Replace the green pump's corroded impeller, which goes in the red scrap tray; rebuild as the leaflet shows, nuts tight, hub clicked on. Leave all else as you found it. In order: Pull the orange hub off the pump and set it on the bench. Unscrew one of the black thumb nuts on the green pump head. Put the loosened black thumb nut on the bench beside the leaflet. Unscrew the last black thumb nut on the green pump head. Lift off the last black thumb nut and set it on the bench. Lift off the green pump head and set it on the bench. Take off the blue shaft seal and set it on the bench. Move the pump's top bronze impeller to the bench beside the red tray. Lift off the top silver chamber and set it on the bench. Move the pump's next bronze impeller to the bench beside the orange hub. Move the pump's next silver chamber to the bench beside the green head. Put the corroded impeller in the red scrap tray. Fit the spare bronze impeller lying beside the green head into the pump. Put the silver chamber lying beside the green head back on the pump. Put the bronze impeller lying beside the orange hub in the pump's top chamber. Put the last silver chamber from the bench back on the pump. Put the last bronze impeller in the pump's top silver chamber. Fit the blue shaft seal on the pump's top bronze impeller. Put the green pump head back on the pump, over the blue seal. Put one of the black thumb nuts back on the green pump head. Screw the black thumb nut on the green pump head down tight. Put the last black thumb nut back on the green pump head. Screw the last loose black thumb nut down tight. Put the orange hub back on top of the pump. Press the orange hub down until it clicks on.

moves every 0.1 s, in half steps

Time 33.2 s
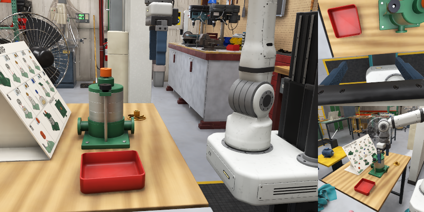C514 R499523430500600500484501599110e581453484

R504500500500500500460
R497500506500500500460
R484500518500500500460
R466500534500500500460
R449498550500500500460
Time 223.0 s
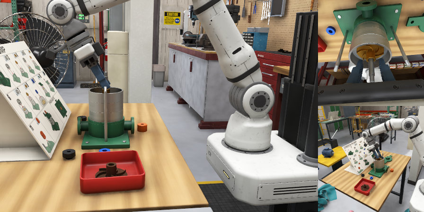C514 R464543462550586508484500599036e529467474

R504402500
R504412498500496500500
R505440491500488500508
R508472485500476500500
R509498477500468500500
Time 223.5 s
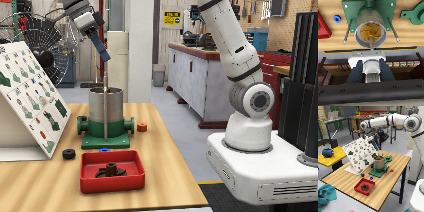C514 R464525460548587512476500597041e533465473

R509512473500462500500
R507518471500458500500
R509518473500458500500
R507518471500458500500
R507516471500460500500
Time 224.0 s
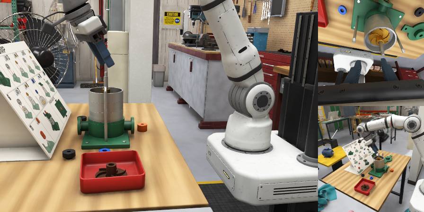C514 R466529453542587528444500583044e535464468

R507516471500460500500
R507516471500458500500
R507516471500458500500
R507518471500458502500
R507518471500460502500
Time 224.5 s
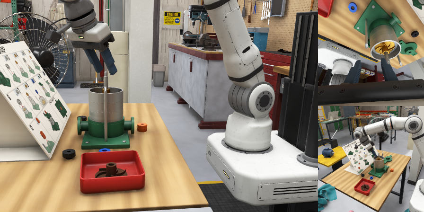C514 R466533446529587541418500558044e538464463

R506516469500460500500
R504516469500460500500
R504516469500458500500
R506518469498458500500
R506524467500458500500
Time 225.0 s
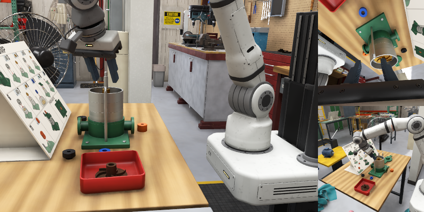C514 R467536439515586548404500529044e542463459

R504538467500460500500
R504554467500460500500
R504578469500462500500
R505602473498466500500
R504616479498474500500
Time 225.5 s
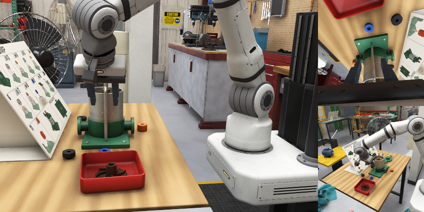C514 R468550431498586550400500495044e543464455

R503618488498484502500
R503606494500492502500
R504582498
R504550500
R504524500
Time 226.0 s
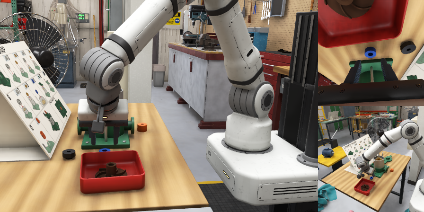C514 R468575429492586550401500484044e536469449

hold
hold
hold
R502510502
R502522502
R502528500
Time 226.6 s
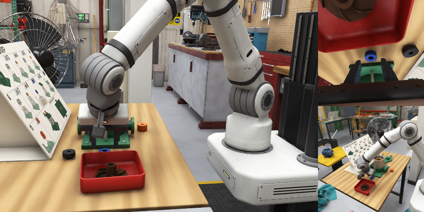C514 R468578429492587549401500485044e535470448

R502524500
R502514500500498500500
hold
hold
R504500500500500500460
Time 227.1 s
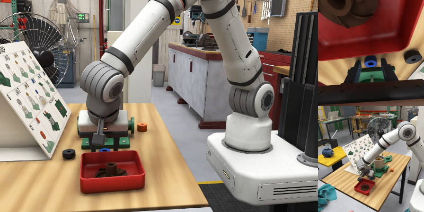C514 R468581429492587549401500484044e534471447

R504500500500500500460
R502500500500500500460
R502500502500500500463
hold
hold
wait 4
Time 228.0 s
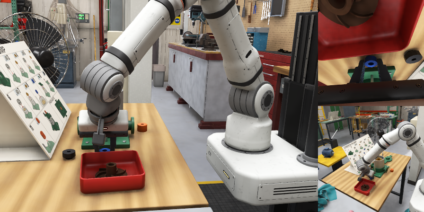C514 R468581429492587549401500484028e534471447

R502480500
R502454500
R502422502
R502404502500502500500
R502392504500506500500
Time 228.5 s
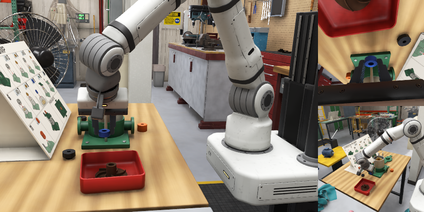C514 R468565429493587549401500485028e539467451

R503388508500510500500
R504388514500516500500
R502392520500522500500
R501406526502530500500
R501426530502538500500
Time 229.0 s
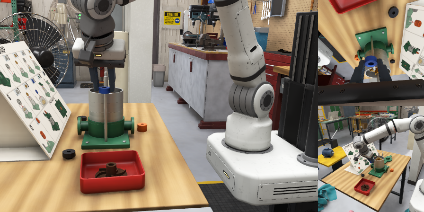C514 R467539433502587550400500503028e545462458

R502450532502540500500
R502470532500542500500
R500482532500540500500
R500488532500542500500
R502492532500542500500
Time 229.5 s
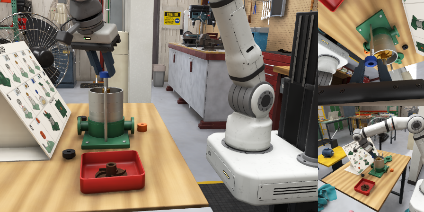C514 R467532440518587546406500535028e541463461

R502494532500542500500
R500494532502540500500
R499492530502540500500
R499492530500540500500
R501492530500540502500
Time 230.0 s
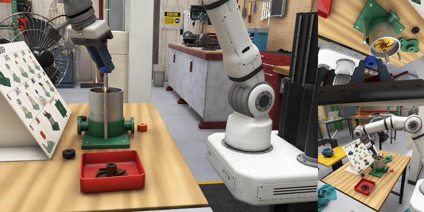C514 R466530448533587538424500565028e537464464

R499492530500542500500
R499492528500542500500
R499492530500542500500
R499492530500540500500
R499492528500540500500
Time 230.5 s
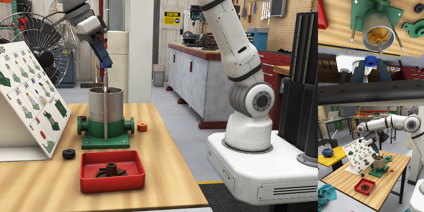C514 R465528455544587524452500588028e534465469

R497492529500540500500
R499492526500538500500
R499494524500534500500
R500508518500526500500
R501518512500516500500
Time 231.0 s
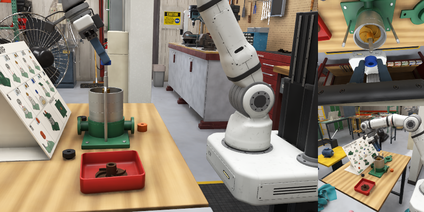C514 R464528462550586508483500598028e532465474

R504518504
hold
R502502500500500502500
hold
hold
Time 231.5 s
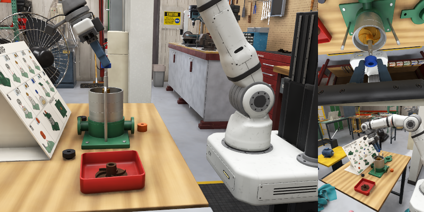C514 R464529462549587508484500599028e532465475

R502508502
R502518500
R502526500
R502528500
R502534502
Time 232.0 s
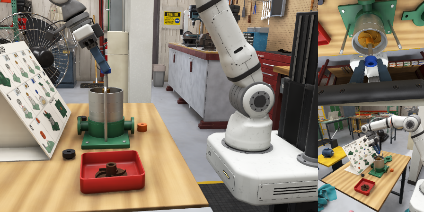C514 R463533462549587508484500599028e531466474

R502542502
R502552500
R502554500
R502548500
R502540500
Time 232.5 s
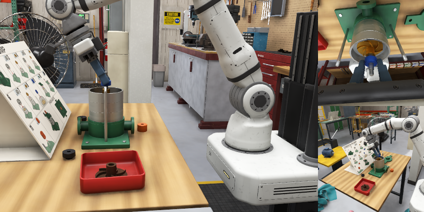C514 R463542462550586508484500599028e529467474

R502534500
R502530500
R502524500
hold
hold
R502510500
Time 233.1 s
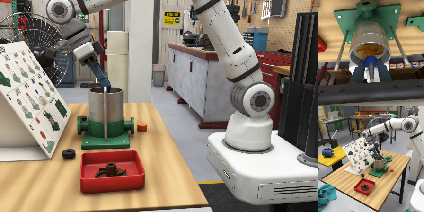C514 R463545462550586508484500599028e528467474

R502502500500500502516
R504500500
hold
R504498502
R502496502
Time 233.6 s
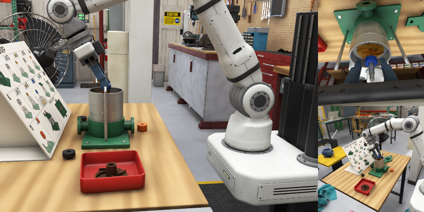C514 R464544462549587508484500599044e529467474

R502480502
R502456500
R502430500
R502416502500500500516
R502426516500500504500
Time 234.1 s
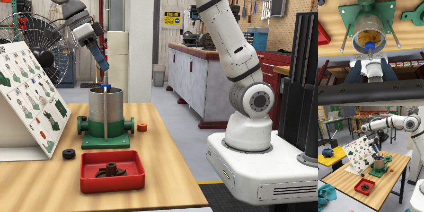C514 R463530462549587508484500599044e531465475

R498452532499500508500
R491490561498500514500
R486520584496500521500
R482536603495500527500
R480540609496500531500
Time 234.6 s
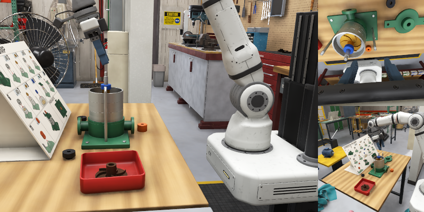C514 R460530478536593505484500599060e537462481

R479542611496500531500
R479546611498500530500
R480554607498500530500
R482566601497500529500
R484582586497498525500
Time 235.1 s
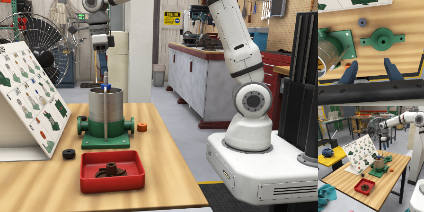C514 R453544507510600501485500599060e542460489

R486596572498498520500
R492606551498500514500
R496608535499500510500
R498592518
R501566508500500504500
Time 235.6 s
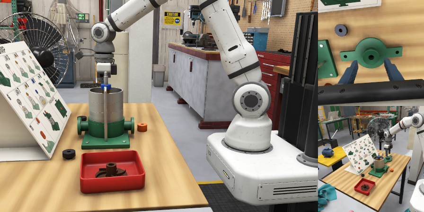C514 R451566517500600500484500599060e536463495

R502534502
hold
hold
hold
hold
R502516500
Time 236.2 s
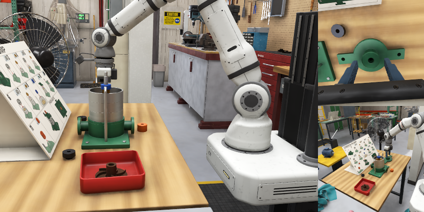C514 R451571517499600500484500599060e535464496

R502532500
R502540500
R502534502
R504520502500500500500
hold
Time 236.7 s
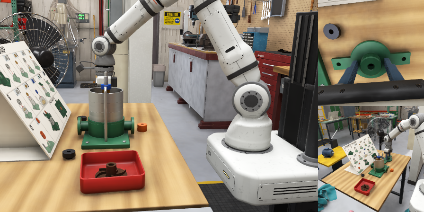C514 R451578517500600500484500599060e531466497

hold
R502500500500500500460
R502500500500500500460
R502502500500500500460
R502502502500500500460
R502502502500500500460
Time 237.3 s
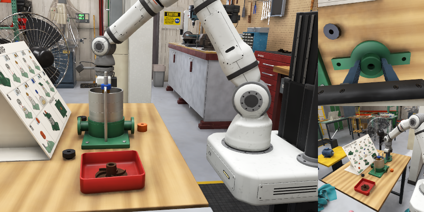C514 R451578517500600500484500599046e531466497

R502502502500500500490
R502502502500500500490
R502502502500500500490
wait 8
R502484502
R502460502
R500426500
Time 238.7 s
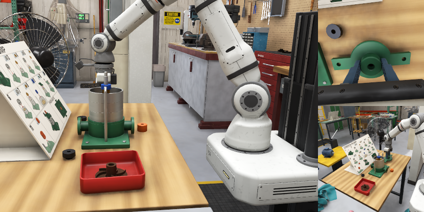C514 R451574517500600500484500599046e533465496

R502402498
R504390496
R505390491
R506392483
R507396475
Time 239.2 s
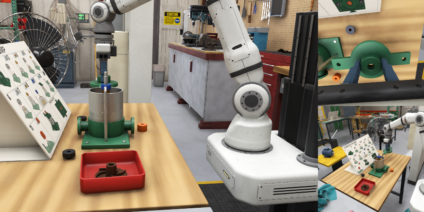C514 R451547514500600500484500599046e543460493

R512400462
R514404450
R517414436
R517426423
R522444409
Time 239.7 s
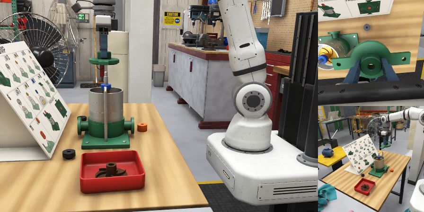C514 R454528501500600500484500599046e552457487

R522460399
R526478392
R525490390
R526502394
R523510401
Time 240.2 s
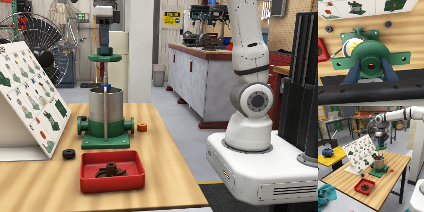C514 R460523472500600501484499599046e559455481

R519514419
R515514438
R510506467
hold
hold
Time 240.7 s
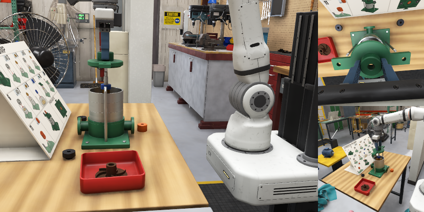C514 R463525462500600500484500599046e560455479

hold
hold
R504508502
R504518502
R504526500
R502528500
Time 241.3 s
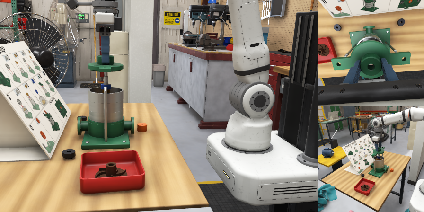C514 R463528462500600500484500599046e560455479

R504534500
R504538502
R504534502
R502528502
R502524500
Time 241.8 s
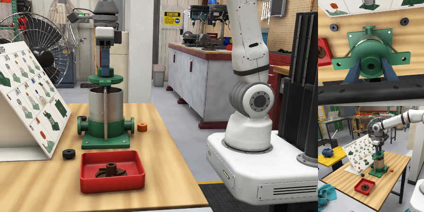C514 R463537462500600500484500599046e558455479

R504522500
R504522500
R504526502
R502528502
R502526502
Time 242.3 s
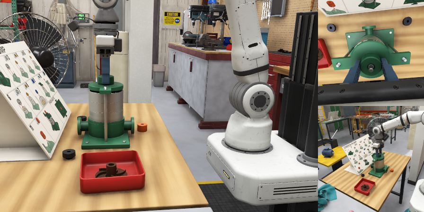C514 R463542462500600500484500599046e556455479

R502520500
hold
hold
R502506502
R502504502500500500514
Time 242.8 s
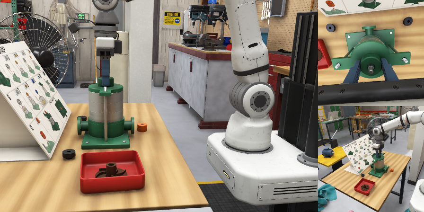C514 R463543462500600500484500599046e556456479

R502502502
hold
hold
R504496500
R502482500500498500500
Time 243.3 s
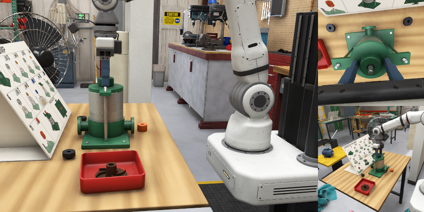C514 R463543462500600500484500599060e556456479

R502460500
R502434502500496500500
R502420504500494500484
R495428513500494500500
R485454524500494500500
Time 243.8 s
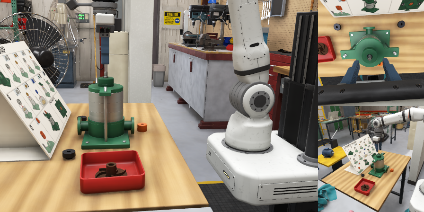C514 R462527463500600500480500598048e559455479

R470492540500494500500
R460522553500494500500
R451544566500494500500
R446556571500494500500
R444566573500494500500
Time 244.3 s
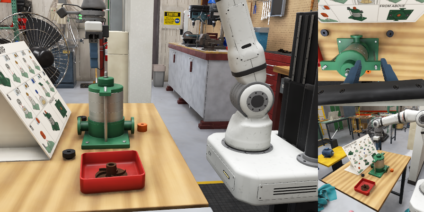C514 R451533476500600500475501597044e549458481

R448572571500494502500
R453580564502494502500
R458584557502494502500
R465594546500494500500
R472600539500494500500
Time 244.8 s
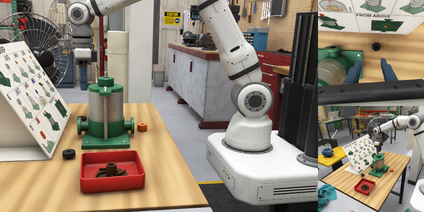C514 R438556492501600499470501595044e533464486

R481604528
R488600519500496502500
R495582509
R498558504500498502500
R502530502
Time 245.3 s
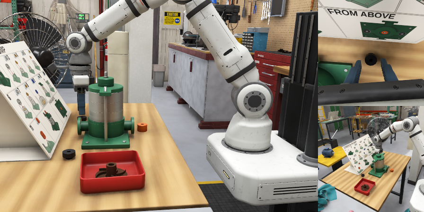C514 R435575495500600500468500595044e523471489

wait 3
R502500500
hold
hold
R502498500
hold
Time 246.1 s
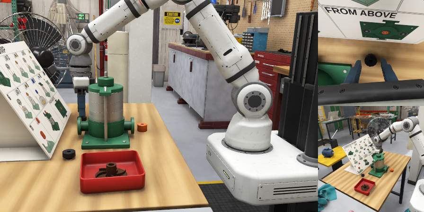C514 R435576495500600500467500595044e522471489

hold
hold
R504514500500498500500
R504526500
R504532500500498500500
R504528500500498500500
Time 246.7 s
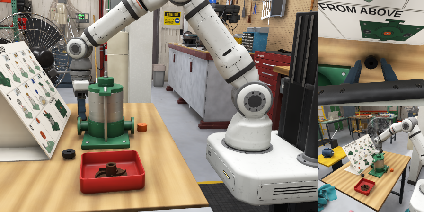C514 R435580495500600500466500594044e521472489

R504516502
hold
hold
R504500500500500500460
R502502500500500500460
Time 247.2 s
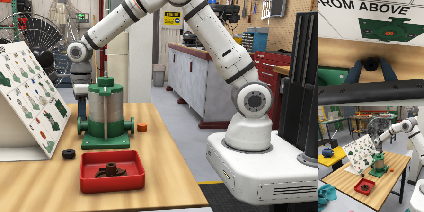C514 R435582495500600500466500594044e520472489

R502502500500500500460
R502500500500500500460
hold
hold
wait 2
R502486500500492500500
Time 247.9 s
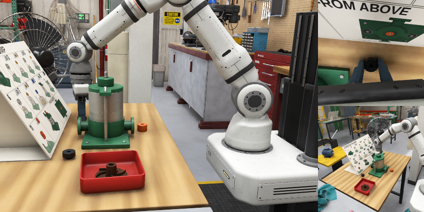C514 R435582495500600500466500594030e520473489

R502468500500484500500
R502444500500474500500
R502426500500466500500
R502416502500462500500
R504412502500462500500
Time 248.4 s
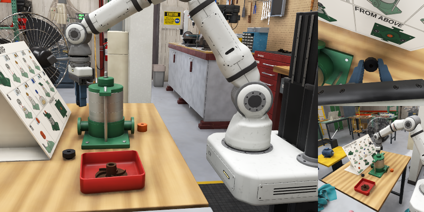C514 R435566495500600500442500582030e525469488

R504414502500462500500
R504412500500462500500
R510414497500462500500
R515414492500462500500
R528420485500462500500
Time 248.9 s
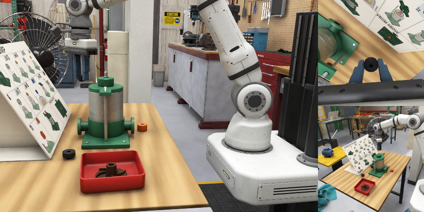C514 R437544494500600500419500558030e533464487

R541430475500462500500
R561448467500462500500
R572468459500462500500
R576492457498468500500
R572506457498474498500
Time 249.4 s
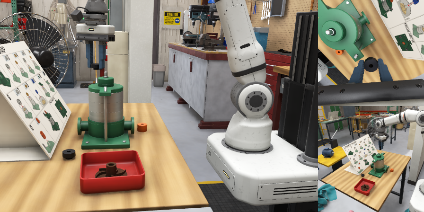C514 R452535485499600500405500531030e548458484

R559514467500484498500
R544512477500490500500
R525508489
hold
hold
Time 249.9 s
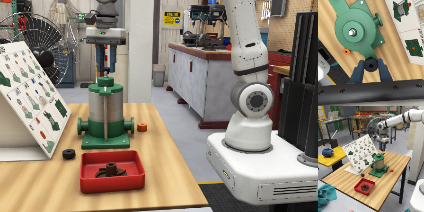C514 R459537481500600500403500525030e556455483

R502502500
hold
hold
R502508502
R502514502
R502520502
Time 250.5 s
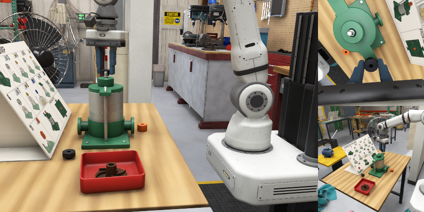C514 R459539481500600500403500525030e556456483

R502518502
R504516502
R504516500
hold
R502506500
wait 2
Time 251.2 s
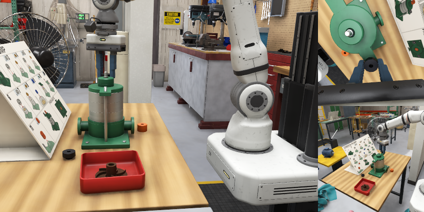C514 R459542481500600500403500525030e555456483

R502506500500542500500
R502506500500584500500
R502506500500610500500
R502506500500612500500
R502506500500612500500
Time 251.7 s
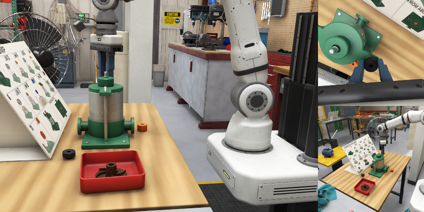C514 R459542481500600500430500572030e555456483

R502506500500612500500
R502506500500612500500
R502506500500612500500
R502506500500612500500
R502506500500612502500
